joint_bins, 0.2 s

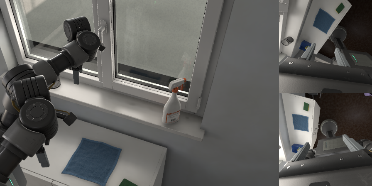R joints 162 -4 -122 67 55 107 -70, 313 40 1554, 0 0 -100, 0 -100 0, 110. L joints 156 -14 132 82 -77 112 54, 362 404 1514, -10 2 -100, -8 -100 -1, 64. Torso joints 835. Camera 518 -479 2242, 7 73 -68, 100 -7 3

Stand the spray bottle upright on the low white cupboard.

129 129 128 129 129 127 129 255 108 129 120 121 169 120 132 102 128
